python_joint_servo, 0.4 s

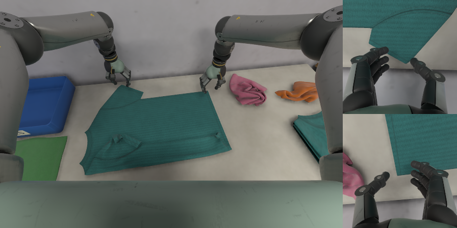R joints 100 20 -125 65 -66 23 42, 644 -212 89, -4 0 -100, -9 100 0, 48, tips 0 -33 145, 23 32 147, 0 33 147, -23 33 147. L joints 99 20 -127 53 -66 27 41, 681 275 93, -1 0 -100, -9 100 0, 48, tips 0 33 145, 23 -33 146, 0 -33 146, -23 -32 147. Torso joints 741. Base. Head 0 58. Camera 126 0 653, 53 0 -85, 0 -100 0
right.servo_j([1.750, 0.344, -2.184, 1.141, -1.154, 0.406, 0.728])
right.gripper.move(0.048)
right.move_thumb(0.000, -0.033, 0.145)
right.move_index(0.023, 0.032, 0.147)
right.move_middle(0.000, 0.033, 0.147)
right.move_ring(-0.023, 0.033, 0.147)
left.servo_j([1.720, 0.353, -2.223, 0.928, -1.155, 0.466, 0.719])
left.gripper.move(0.048)
left.move_thumb(0.000, 0.033, 0.145)
left.move_index(0.023, -0.033, 0.146)
left.move_middle(0.000, -0.033, 0.146)
left.move_ring(-0.023, -0.032, 0.147)
torso.move(0.741)
base.move(0.000, 0.000, 0.000)
head.move(-0.002, 1.011)

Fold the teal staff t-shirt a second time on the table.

right.servo_j([1.675, 0.230, -2.218, 0.958, -1.099, 0.445, 0.673])
right.gripper.move(0.047)
right.move_thumb(0.000, -0.032, 0.145)
right.move_middle(0.000, 0.031, 0.147)
right.move_ring(-0.023, 0.032, 0.147)
left.servo_j([1.617, 0.281, -2.257, 0.699, -1.104, 0.511, 0.662])
left.gripper.move(0.047)
left.move_index(0.023, -0.032, 0.146)
left.move_middle(0.000, -0.032, 0.146)
torso.move(0.733)
